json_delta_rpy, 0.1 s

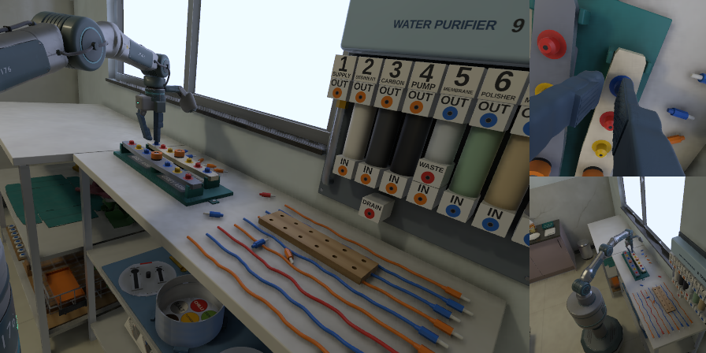R 494 613 915, 3 0 -100, 96 28 3, 16. Base. Camera 292 -493 1197, 50 80 -33, 87 -48 15

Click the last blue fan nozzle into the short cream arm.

{"arm": {"position": {"x": -0.2, "y": -0.3, "z": -3.2}}}
